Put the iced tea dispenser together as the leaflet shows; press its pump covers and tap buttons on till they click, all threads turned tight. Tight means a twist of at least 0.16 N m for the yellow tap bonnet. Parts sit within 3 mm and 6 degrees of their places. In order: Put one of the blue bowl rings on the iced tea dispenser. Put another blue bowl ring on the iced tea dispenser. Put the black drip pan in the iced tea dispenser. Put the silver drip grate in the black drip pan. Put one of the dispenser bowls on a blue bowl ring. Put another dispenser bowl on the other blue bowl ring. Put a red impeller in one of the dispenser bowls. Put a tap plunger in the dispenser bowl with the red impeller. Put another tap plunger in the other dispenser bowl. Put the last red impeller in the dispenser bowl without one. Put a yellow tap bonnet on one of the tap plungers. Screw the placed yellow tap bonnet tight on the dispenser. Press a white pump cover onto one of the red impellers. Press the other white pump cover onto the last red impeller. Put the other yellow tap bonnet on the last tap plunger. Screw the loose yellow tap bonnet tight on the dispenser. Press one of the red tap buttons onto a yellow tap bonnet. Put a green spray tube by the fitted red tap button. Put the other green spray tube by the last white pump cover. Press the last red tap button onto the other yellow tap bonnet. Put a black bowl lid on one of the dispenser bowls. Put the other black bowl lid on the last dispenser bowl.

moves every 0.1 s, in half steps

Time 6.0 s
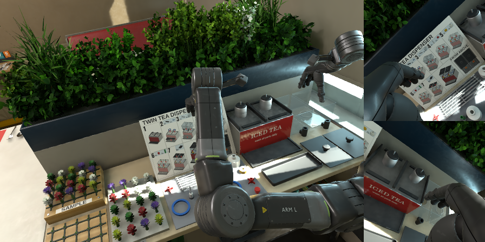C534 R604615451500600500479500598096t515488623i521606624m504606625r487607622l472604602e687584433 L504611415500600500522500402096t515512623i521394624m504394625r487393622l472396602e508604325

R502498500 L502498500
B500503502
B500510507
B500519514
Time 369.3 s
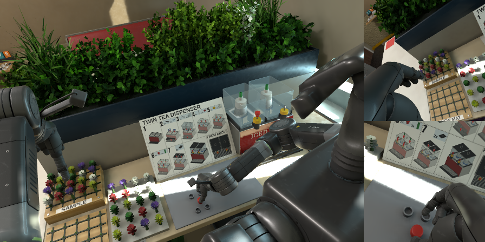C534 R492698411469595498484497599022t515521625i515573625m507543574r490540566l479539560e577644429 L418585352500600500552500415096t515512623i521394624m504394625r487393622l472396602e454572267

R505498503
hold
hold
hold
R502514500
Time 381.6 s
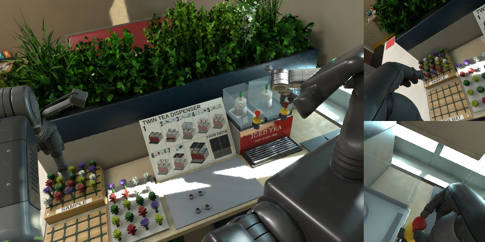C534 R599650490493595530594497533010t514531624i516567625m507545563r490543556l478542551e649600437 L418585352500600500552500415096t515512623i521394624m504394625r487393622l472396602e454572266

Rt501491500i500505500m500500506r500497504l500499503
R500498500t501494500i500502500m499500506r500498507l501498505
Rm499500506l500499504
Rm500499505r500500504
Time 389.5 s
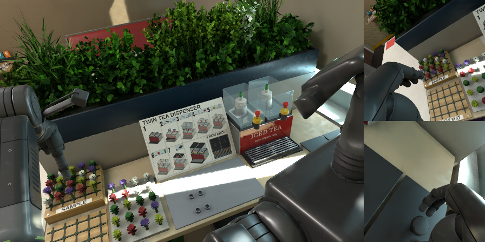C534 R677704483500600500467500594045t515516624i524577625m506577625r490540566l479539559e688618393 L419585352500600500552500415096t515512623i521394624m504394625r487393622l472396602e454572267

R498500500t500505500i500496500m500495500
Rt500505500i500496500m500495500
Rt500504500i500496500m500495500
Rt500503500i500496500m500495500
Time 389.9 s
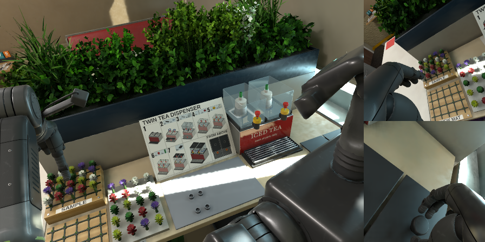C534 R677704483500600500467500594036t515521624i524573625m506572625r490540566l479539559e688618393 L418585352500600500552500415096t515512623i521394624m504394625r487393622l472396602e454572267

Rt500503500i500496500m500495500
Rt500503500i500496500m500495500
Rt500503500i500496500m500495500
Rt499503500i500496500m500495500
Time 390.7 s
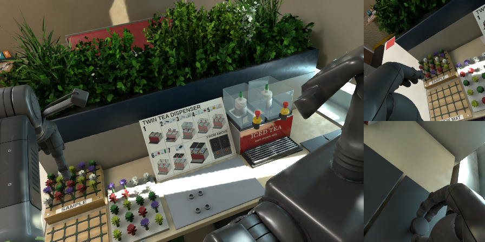C534 R677704483500600500467500594026t515524624i524566625m506565625r490540566l479539559e688618393 L418585352500600500552500415096t515512623i521394624m504394625r487393622l472396602e454572267

Rt502521495i499493498m500489497r500500497l501500497
Rt502521494i499491497
Rt501521494i499491497m500489496r500500497
Rr500500497l501500498
Rl500500498
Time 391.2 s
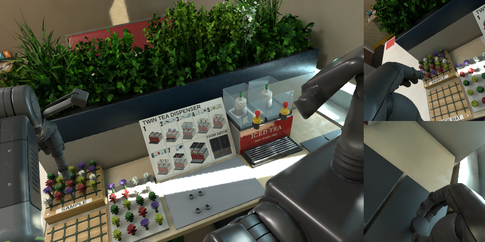C534 R677704483500600500467500594023t515526624i524565625m507564625r490540562l479540556e688618393 L418585352500600500552500415096t515512623i521394624m504394625r487393622l472396602e454572267

Rr500500497l500500498
Rr500500497l500500498
hold
Rr500501497l500501498
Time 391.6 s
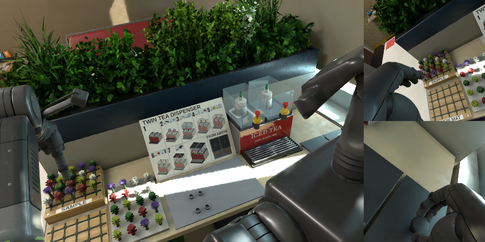C534 R677704483500600500467500594023t515526624i524565625m507564625r490540559l479540553e688618393 L418585352500600500552500415096t515512623i521394624m504394625r487393622l472396602e454572267

R498490500
R496470501
R493442506m499488495r499501499l500501499
R486416509
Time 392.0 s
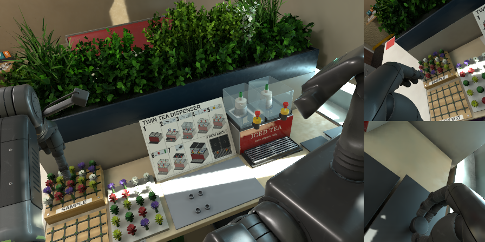C534 R677699483500600500467500594023t515526624i524565625m507564625r490541557l478541552e689617391 L419585352500600500552500415096t515512623i521394624m504394625r487393622l472396602e454572267

R475400515498498500500t502522494i499491498r500501499l500501499
R465392519t502524492i498489497m499487494r500502499
R456390525498500502500t502527491i498488497m499485494
R450392526t502528490i498487496m499485493
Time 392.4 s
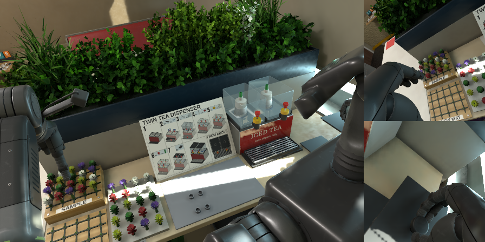C534 R670675487499600500466500594022t516527624i523565625m505563625r490543556l478542551e690613390 L418585352500600500552500415096t515512623i521394624m504394625r487393622l472396602e454572267

R444396526498500502500e493498518
R440398526
R436400527498500500500
R430404526496500501500
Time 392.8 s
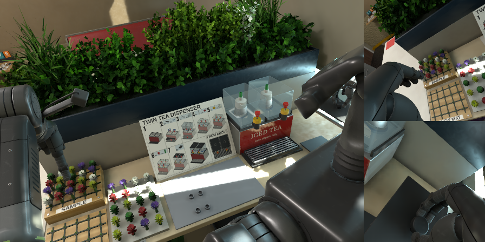C534 R658656492498600498466501594022t516527624i524565625m505563625r490543556l478542551e688612395 L419585352500600500552500415096t515512623i521394624m504394625r487393622l472396602e454572266

R426408527
R422410528
R420414527
R413418526498500502500
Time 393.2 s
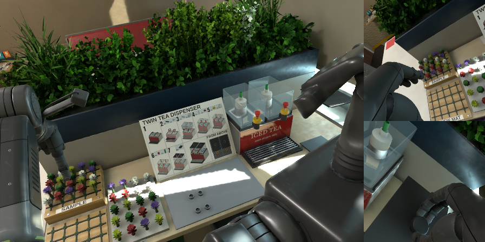C534 R645640497498600498466502594022t516527624i524565625m505563625r490543556l478542551e683608405 L418585352500600500552500415096t515512623i521394624m504394625r487393622l472396602e454572266

R409424525
R405430523
R400436522498500500500
R396440521
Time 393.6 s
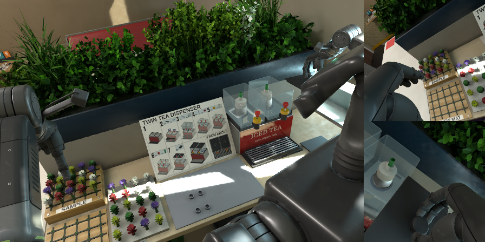C534 R624625502496600496467503594022t516527624i524565625m505563625r490543556l478542551e674603418 L418585352500600500552500415096t515512623i521394624m504394625r487393622l472396602e454572266

R394448520498500502500e442460555
R391454518t501527490e437460554
R389460516e436464548
R385470515498500500500
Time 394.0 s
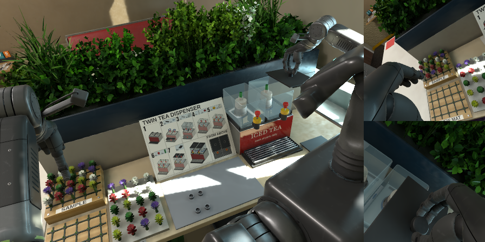C534 R605617505496600495466503594022t516527624i524565625m505563625r490543556l478542551e662596428 L418585352500600500552500415096t515512623i521394624m504394625r487393622l472396602e454572267

R384478513
R382486512498500502500
R384496509
R383506507
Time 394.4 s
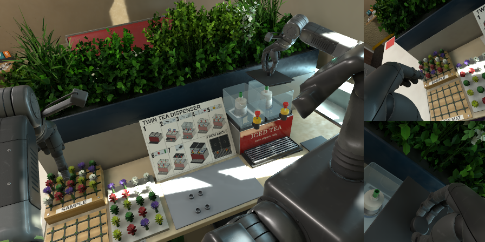C534 R579615508495600494467504594022t516527624i524565625m505563625r490543556l478542551e647591437 L418585353500600500552500415096t515512623i521394624m504394625r487393622l472396602e454572266

R387516505500500502500e422486528
R392526501e427492523
R410532500498500502500t500527490m501485493e437500519
R430536498e452506514
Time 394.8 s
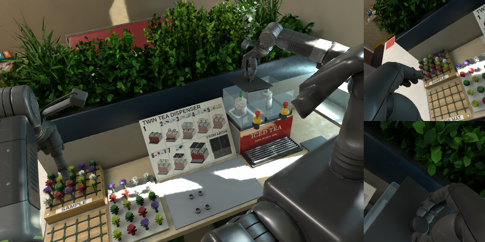C534 R558620509494600493466505594022t515527624i524565625m506563625r490543556l478542551e632589442 L418585353500600500552500415096t515512623i521394624m504394625r487393622l472396602e454572266

R457536499
R480534500
R496526499
hold
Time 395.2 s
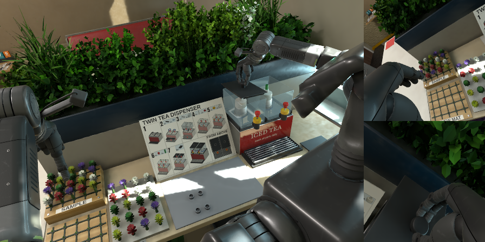C534 R553627509494600493466505594022t514527624i524564625m507564625r490543556l478542551e628592443 L418585353500600500552500415096t515512623i521394624m504394625r487393622l472396602e454572266

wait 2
R502496500
hold
R502500500500502500500
R504504497502504502500
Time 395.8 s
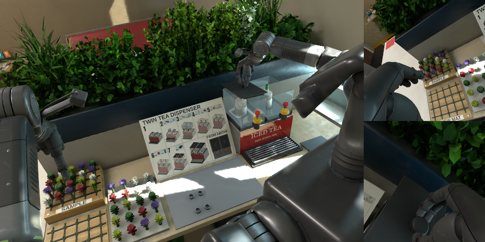C534 R554627509494600493467504594022t514527624i524564625m507564625r490543556l478542551e628592444 L418585353500600500552500415096t515512623i521394624m504394625r487393622l472396602e454572266

R504510497
R504514497t502528491
R504512501
R505508503
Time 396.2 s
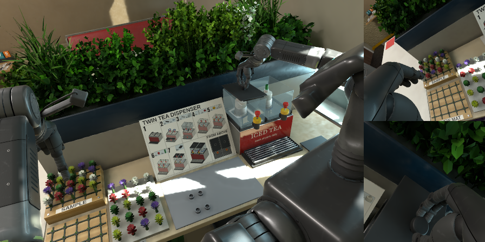C534 R554630509493600494468503595022t514526624i524564625m507563625r490543556l478542551e629593443 L418585353500600500552500415096t515512623i521394624m504394625r487393622l472396602e454572266

R505504505
R503502504
R502500502502500498500t503528490
R500500500504500497500
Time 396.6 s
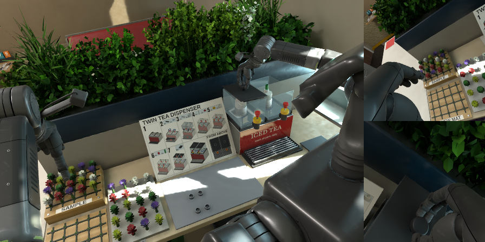C534 R554631509493600494468503595022t515526625i524564625m507563625r490543556l478542551e629594444 L418585353500600500552500415096t515512623i521394624m504394625r487393622l472396602e454572266

R500502498504500497500
R500502498504500497500
R502502500504500497500
R502502498504500499500
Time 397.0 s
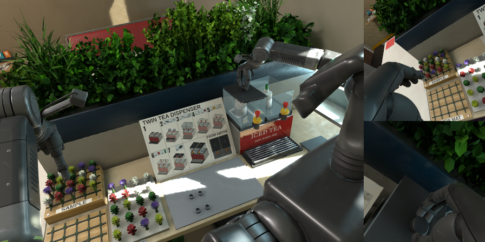C534 R554632509496600496468502595022t515526624i524564625m507563625r490543556l478542551e629594444 L418585353500600500552500415096t515512623i521394624m504394625r487393622l472396602e454572266

R500502498504500499500
R500504498504500497500
R500502498504500497500
R500502498504500497500
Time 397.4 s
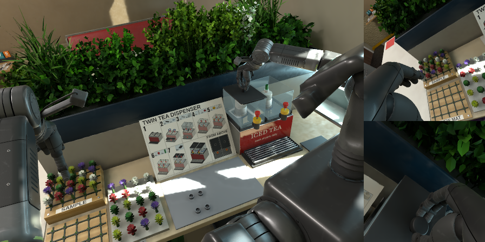C534 R554633509497600499468500595022t515526624i524564625m507563625r490543556l478542551e629594444 L418585352500600500552500415096t515512623i521394624m504394625r487393622l472396602e454572266

R500502498
R502502498504500497500
R500502498
R500502498
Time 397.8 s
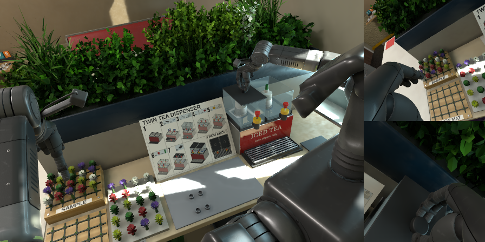C534 R554633509499600501468499595022t515526624i524564625m507563625r490543556l478542551e630594444 L418585353500600500552500415096t515512623i521394624m504394625r487393622l472396602e454572266

Rt504528490m498484493
R502500498
hold
hold
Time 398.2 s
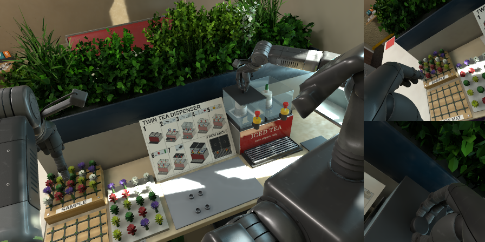C534 R553634508499600501468499595022t515527624i524564625m505563625r490543556l478542551e629594444 L418585352500600500552500415096t515512623i521394624m504394625r487393622l472396602e454572266

hold
Rt502515496i499494498m501492497
Rt499500500i500499500m500499500
Rt500499500i500501500m500501500
Rt500499500i500502500m499501500
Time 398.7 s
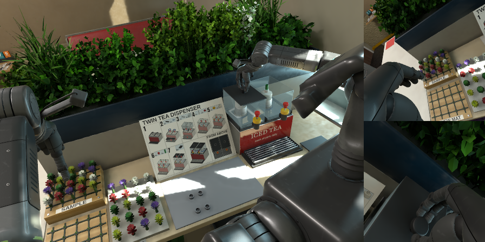C534 R554634508499600501468499595025t515524625i524565625m505564626r490543556l478542551e629594444 L418585352500600500552500415096t515512623i521394624m504394625r487393622l472396602e454572266

Rt500499500i500502500m500502500
Rt500498500i500503500m500503500
Rt500493500i500508500m500510500r500498504l501498502
Rt500494500i500507500m501509500r500499504l500499503
Rt500497500m501506500r500498507l501498506
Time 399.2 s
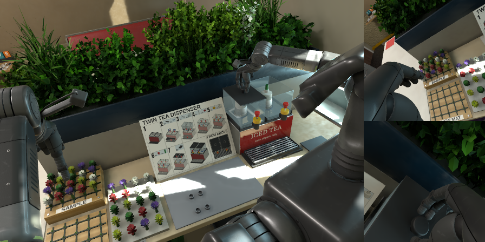C534 R554634508499600501468499595039t515519625i524573625m505573626r490542559l478540553e629594444 L418585353500600500552500415096t515512623i521394624m504394625r487393622l472396602e454572266

Rl500500504
Rr500500503l500500502
Rr500500502l500500502
Rr500500502
hold
Rr500500502l500500501
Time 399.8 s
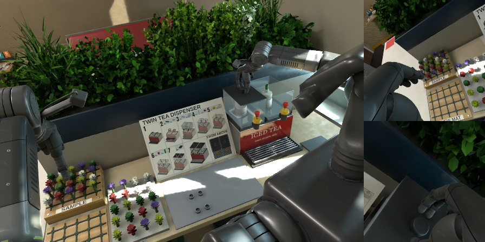C534 R554634508499600501468499595040t515519625i524574625m506575626r490541566l478540559e629594444 L418585353500600500552500415096t515512623i521394624m504394625r487393622l472396602e454572266

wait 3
Rl501499501
R506498499
hold
R506498499
hold
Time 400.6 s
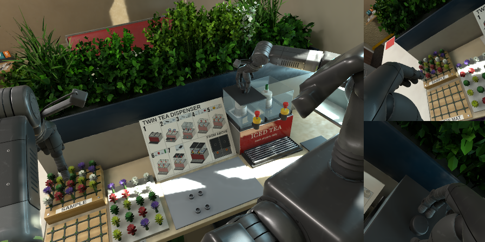C534 R554634508499600501468499595040t515519625i524574625m506575626r490541566l479539560e630594444 L418585353500600500552500415096t515512623i521394624m504394625r487393622l472396602e454572266

hold
hold
R502482500t500498500i500503500m500503500
R505468497
R516460487
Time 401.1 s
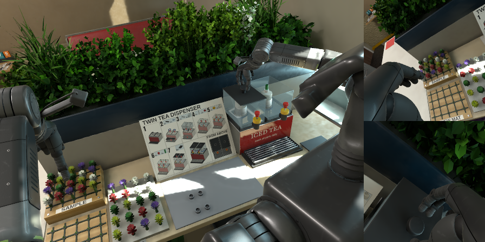C534 R555630508499600501468499595044t515517625i524577625m506577626r490541566l479539560e630593443 L418585353500600500552500415096t515512623i521394624m504394625r487393622l472396602e454572266

R530464476
R553466461e559486480
R576470450
R593484444
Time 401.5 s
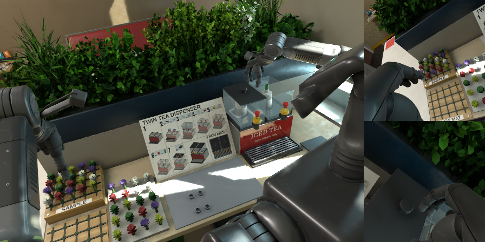C534 R566624500499600501468498595045t515517625i524577625m506578626r490541566l479539560e640591440 L418585353500600500552500415096t515512623i521394624m504394625r487393622l472396602e454572267

R601498443
R605516446
R604530450
R601542457
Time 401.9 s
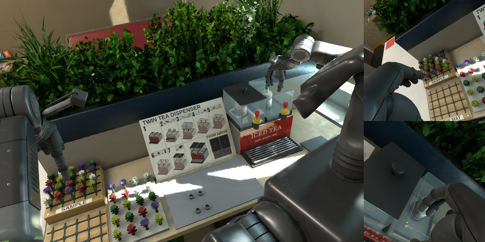C534 R586628489499600502468498595045t515517625i524577625m506578626r490541566l479539560e660597430 L418585352500600500552500415096t515512623i521394624m504394625r487393622l472396602e454572266

R598548460498498498500
R597556464
R593562467
R590568470
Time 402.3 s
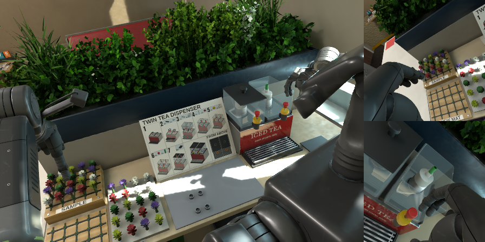C534 R605639482499600501467499595045t515517625i524577625m506578626r490541566l479539560e676604416 L418585352500600500552500415096t515512623i521394624m504394625r487393622l472396602e454572266

R586572472
R585576475
R583580477e539526423
R578584480e532524428
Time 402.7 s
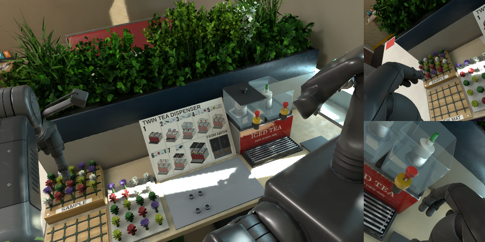C534 R622655476499600501467499595045t515517625i524577625m506578626r490541566l479539560e686609400 L418585352500600500552500415096t515512623i521394624m504394625r487393622l472396602e454572267

R576588483e526518436
R573588485500498498500e521510443
R569594486e515508454
R563596487e509508465
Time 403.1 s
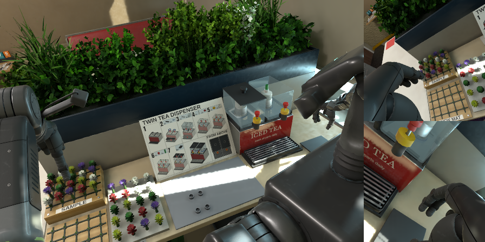C534 R636673473500600500467500594045t515517625i524577625m506578626r490541566l479539560e690612389 L418585352500600500552500415096t515512623i521394624m504394625r487393622l472396602e454572266

R559598490
R545592493
R532588496
R516568499
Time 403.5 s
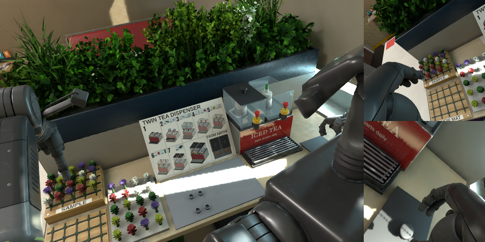C534 R645690471500600500467500594045t515517625i524577625m506578626r490541566l479539560e691612387 L418585352500600500552500415096t515512623i521394624m504394625r487393622l472396602e454572266

R506546501
R500522502
R500508500
R500500500
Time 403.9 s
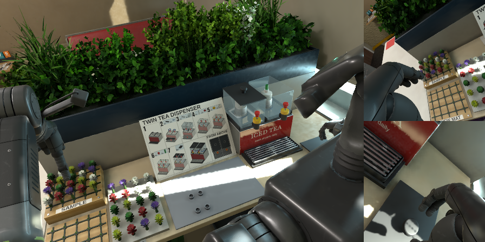C534 R646696471500600500467500594045t515517625i524577625m506578626r490541566l479539560e690612389 L418585352500600500552500415096t515512623i521394624m504394625r487393622l472396602e454572266

hold
hold
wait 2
R495500503
R495500505
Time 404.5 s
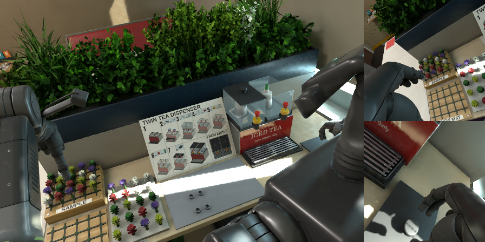C534 R645696471500600500467499594045t515517625i524577625m506578626r490541566l479539560e690612389 L418585352500600500552500415096t515512623i521394624m504394625r487393622l472396602e454572266

hold
R498498502
hold
hold
R498516500498500500500
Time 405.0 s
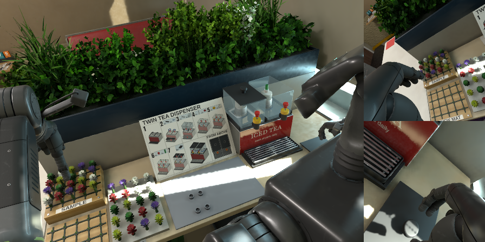C534 R645696471500600501467499594045t515517625i524577625m506578626r490541566l479539560e690612390 L418585352500600500552500415096t515512623i521394624m504394625r487393622l472396602e454572266

R496532501
R496538503e490492531
R496534503e490488531
R498522500e493490518
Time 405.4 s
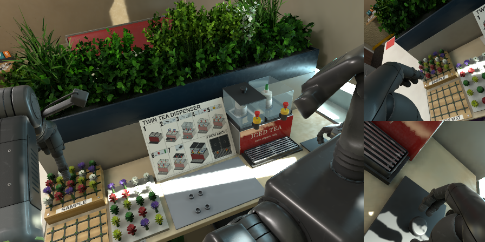C534 R645703472500600500467500594045t515517625i524577625m506578626r490541566l479539560e688611395 L418585352500600500552500415096t515512623i521394624m504394625r487393622l472396602e454572267

hold
hold
Rt500504500i500497500m500496500
Rt500506500i500495500m500494500
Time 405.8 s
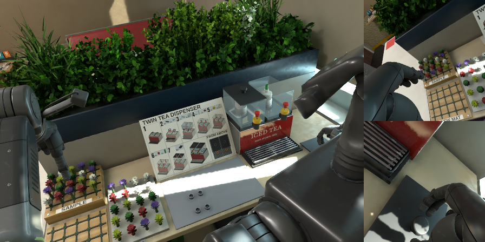C534 R645704471500600500467500594042t515519625i524576625m506576626r490541566l479539560e688610396 L418585352500600500552500415096t515512623i521394624m504394625r487393622l472396602e454572266

R498500502t500506500i500495500
Rt500505500i500495500m500494500
Rt500505500i500495500m500494500
Rt500505500i500495500m500494500
